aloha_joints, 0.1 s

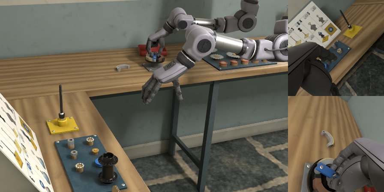R joints 2 1 92 -8 -58 15, 497 -297 853, 0 0 -100, 98 -22 0, 14, tips 15 32 124, 22 61 125, 5 61 125, -11 40 63, -27 38 57. L joints 22 22 83 23 -68 -3, 592 425 960, 0 0 -100, -100 0 0, 96, tips 15 12 123, 26 -105 124, 5 -106 125, -16 -106 122, -40 -102 103. Torso joints 570. Base. Camera 836 1590 1524, -14 -89 -43, -99 13 5
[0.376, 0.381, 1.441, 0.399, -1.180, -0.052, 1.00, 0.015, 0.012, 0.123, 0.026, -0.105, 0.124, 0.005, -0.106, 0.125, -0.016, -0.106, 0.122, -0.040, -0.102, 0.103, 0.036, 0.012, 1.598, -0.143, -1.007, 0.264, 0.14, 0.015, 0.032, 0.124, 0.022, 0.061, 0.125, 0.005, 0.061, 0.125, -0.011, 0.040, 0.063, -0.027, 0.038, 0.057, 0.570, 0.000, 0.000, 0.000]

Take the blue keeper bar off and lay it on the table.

[0.376, 0.381, 1.440, 0.398, -1.180, -0.052, 1.00, 0.015, 0.012, 0.123, 0.026, -0.105, 0.124, 0.005, -0.106, 0.125, -0.016, -0.106, 0.122, -0.040, -0.102, 0.103, 0.037, 0.012, 1.628, -0.140, -1.037, 0.259, 0.00, 0.016, 0.042, 0.121, 0.021, 0.056, 0.124, 0.005, 0.056, 0.123, -0.011, 0.040, 0.061, -0.027, 0.038, 0.055, 0.570, 0.000, 0.000, 0.000]
